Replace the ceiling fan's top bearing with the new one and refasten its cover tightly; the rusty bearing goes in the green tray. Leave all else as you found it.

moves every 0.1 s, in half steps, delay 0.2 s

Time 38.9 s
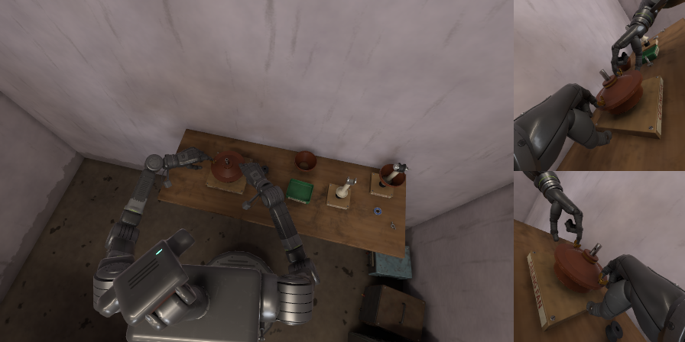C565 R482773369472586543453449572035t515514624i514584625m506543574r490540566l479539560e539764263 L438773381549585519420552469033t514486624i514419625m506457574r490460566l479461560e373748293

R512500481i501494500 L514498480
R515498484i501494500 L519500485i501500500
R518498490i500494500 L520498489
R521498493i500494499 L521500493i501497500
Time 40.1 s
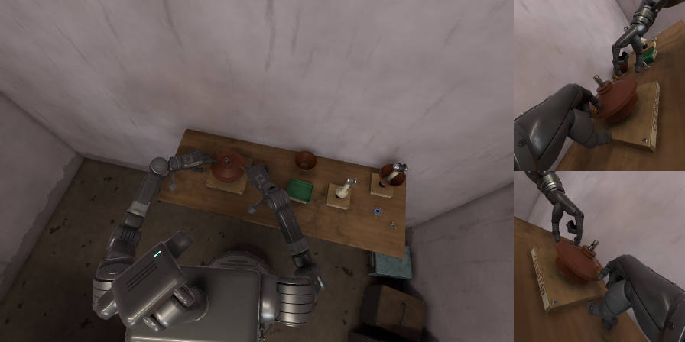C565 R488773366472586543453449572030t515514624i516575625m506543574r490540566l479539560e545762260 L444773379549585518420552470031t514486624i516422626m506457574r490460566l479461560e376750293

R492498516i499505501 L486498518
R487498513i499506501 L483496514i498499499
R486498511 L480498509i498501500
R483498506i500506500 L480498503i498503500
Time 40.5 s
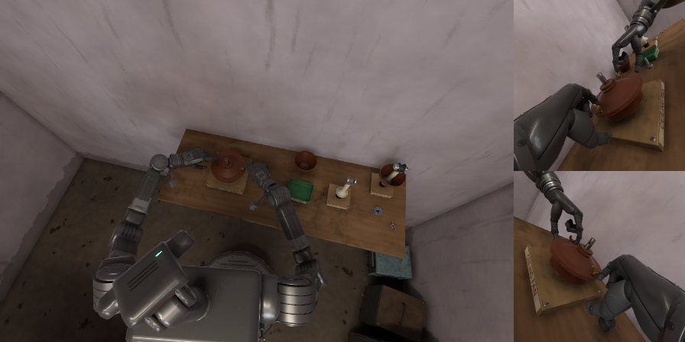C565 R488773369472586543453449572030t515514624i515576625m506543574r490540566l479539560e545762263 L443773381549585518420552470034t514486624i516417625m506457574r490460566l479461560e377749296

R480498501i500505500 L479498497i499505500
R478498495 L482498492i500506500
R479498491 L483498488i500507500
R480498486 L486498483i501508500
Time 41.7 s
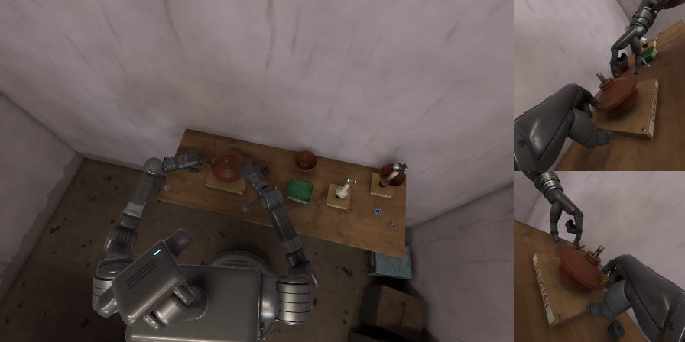C565 R481772366472586543453449572035t515514624i515585625m506543574r490540566l479539560e539764261 L438772377549585519421552469030t514486624i515425625m506457574r490460566l479461560e372750291

R521498495i500493500 L521498501i500495501
R522498499i499494500 L518496508i499494500
R522498505 L515496511i499493500
R521498509e507498503 L512496516i499491500
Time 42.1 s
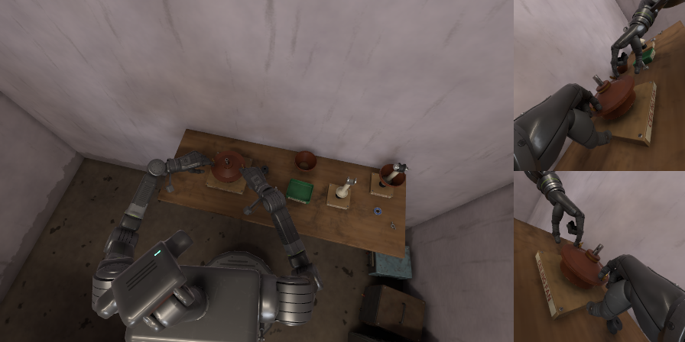C565 R484772364472586543453449572033t515514624i516580625m506543574r490540566l479539560e542763259 L441773376549585518420552470029t514486624i516427626m506457574r490460566l479461560e373750291

R518498514i499500500 L507496519i499490500
R514498517i498501500 L501498520i499491500
R510498518i498502500 L494498520i498493500
R503498520i499504500 L490498519
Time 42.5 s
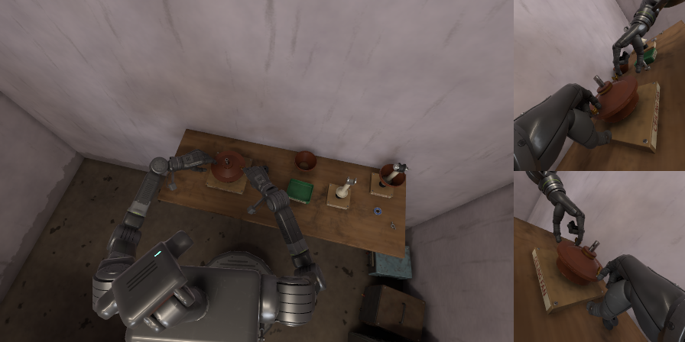C565 R487772365472586543453449572030t515514624i516575625m506543574r490540566l479539560e544763260 L444772379549585518420552470031t514486624i516422625m506457574r490460566l479461560e376750293

R496498517i499505500 L486496518i498498500
R492498516i499506501 L483498514i499501500
R489498513i499506501 L481498509
R484498510i499507500 L480498501i499504500
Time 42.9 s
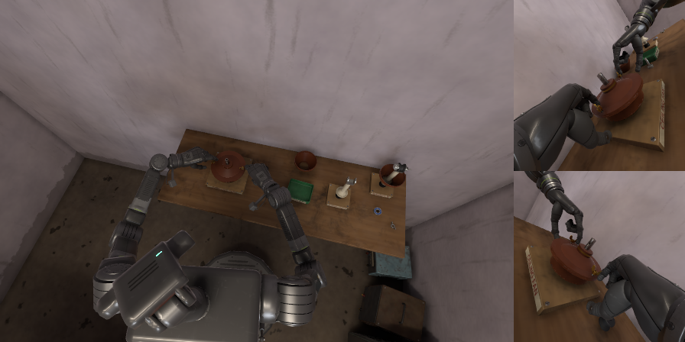C565 R488772369472586543453449572030t515514624i515575625m506543574r490540566l479539560e544762263 L443772382549585518420552470035t514486624i515415625m506457574r490460566l479461560e377749296

R481498505 L479498497i499505500
R480498501 L480500492i499506500
R480498494i500505500 L485500487i500507500
R479498491 L488500482i501508500
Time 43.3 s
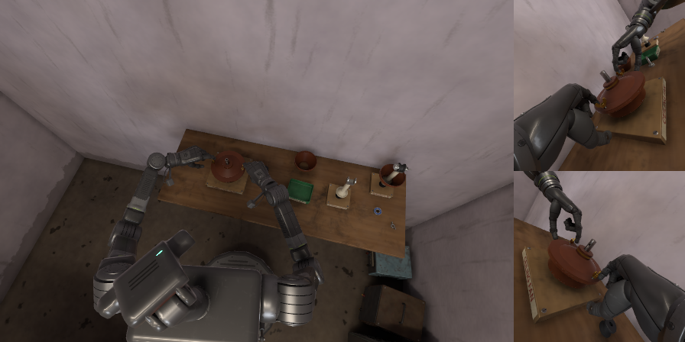C565 R486772371472586543453449572032t515514624i514578625m506543574r490540566l479539560e542762265 L440772383549585518420552470035t515486624i514415625m506457574r490460566l479461560e376748296

R480498484i501503500 L491500480i501509500
R483498481 L496500476i502509499
R488498482 L503498477
Ri502498501 L510498481i500498500
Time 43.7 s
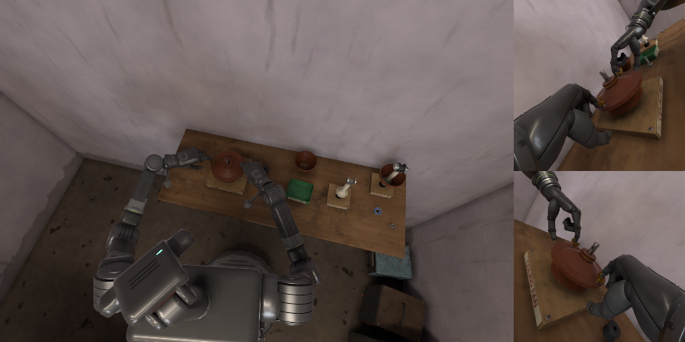C565 R483772370472586543453449572034t515514624i513583625m506543574r490540566l479539560e540763264 L438772380549585518420552469032t515486624i514421625m506457574r490460566l479461560e374749293

Ri501497500 L509496488i500496501
Ri500497500 L509498494
hold
R501498498i500499500 Li500499500
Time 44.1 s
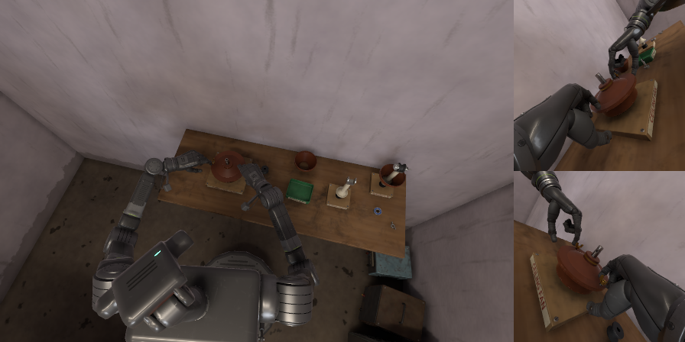C565 R481772368472586543453449572034t515514624i515582626m506543574r490540566l479539560e539764263 L439772377549585519420552470031t514486624i515422625m506457574r490460566l479461560e373750291

hold
hold
hold
hold
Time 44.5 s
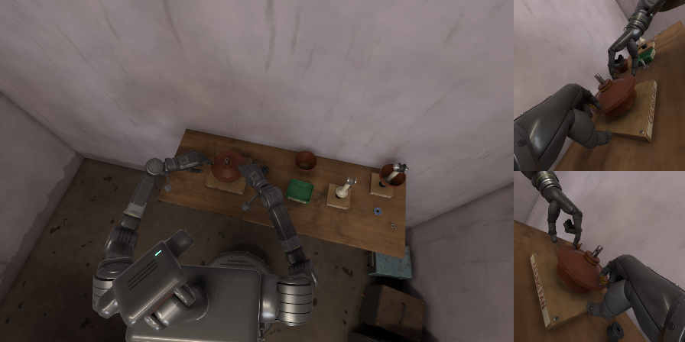C565 R481772368472586543453449572033t515514624i515580625m506543574r490540566l479539560e539764263 L439772377549585518420552470032t514486624i515421625m506457574r490460566l479461560e373750291

R503496503 L498494499
R502492508 L494490499
R502480508 L494482501
R501470504t500502500i500497500 L498472500t501497500i500503500
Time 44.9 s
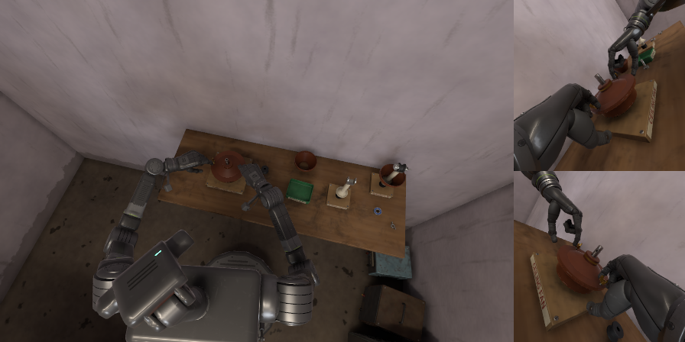C565 R481772368472586543453449572033t515514624i515580625m506543574r490540566l479539560e539764263 L439772377549585518420552470032t514486624i515421625m506457574r490460566l479461560e373750291

R501458504497498497500t500508500i500492500 L502460501499498504500t501491500i500509500
R501456506490496492500t500512500i500488500 L507454503496494509500t500488500i500512500
R502462516482492484500t500511500i500488500 L517462510492488516500t500489500i500511500
R501480522474488477500t500500499i500498500 L525478517489484523500t500497500i500506500
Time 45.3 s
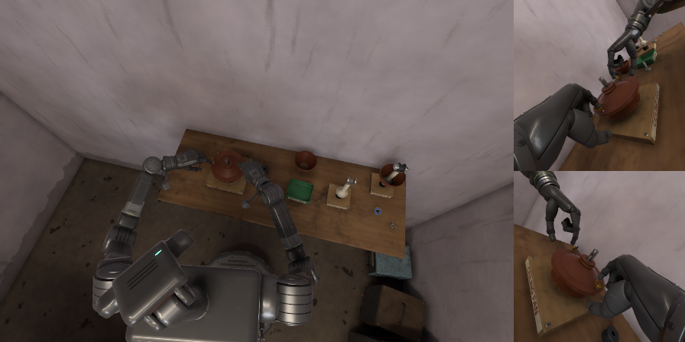C565 R481768369472586543452449572028t515517624i515576625m506543574r490540566l479539560e539763266 L438768377548586518420552469027t515482624i515424626m506457574r490460566l479461560e371748291

R501492529470486476500t500505499i500494499m500500498r500500498l500500499 L529492520486480528500t500497500i500504500
R500494527470486476500t500503500i500497500m500501500r500500499l501500500 L530494522487478530500t500500499
R501492520475488479500t500502501m500500501 L529494520487478530500t501495499i501507498m500500499r500500498l500500499
R499494515479490482500i500501500m500500501r500500501 L527492518488480528500t500501500i500501499m500500501r499500500l500501500
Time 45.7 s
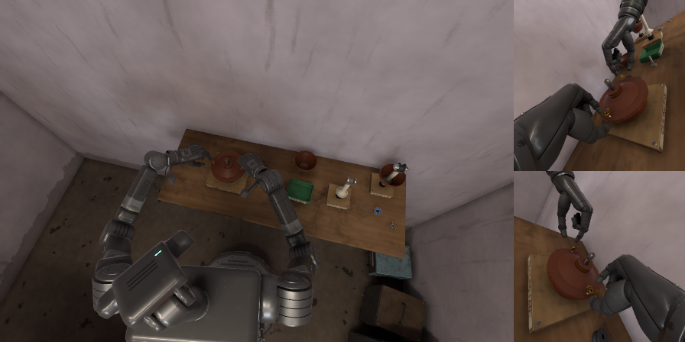C565 R482763373482594528442467575016t515525624i515567625m506543574r490540566l478539560e540757280 L441763380534593516417538459013t515474624i515435626m506457574r490460566l479461560e371744297

R500502508487492489500t500504499i500495499m500500499r499500500l500500499 L522494515489484523500t500497500i500503499m500500499r500500499l500500499
R499514504492496494500t500503500i500498500m500500499r500500501l500499500 L517496510492488518500t500494499i500506499m500500497r500500497l500500497
R500520500t500505500i500496500m500500501 L512506505495492512500t501492498i501508498l501500497
R500520498i500497500m500500501 L506514501t500501501i500497501m500500502r500500502l501500501
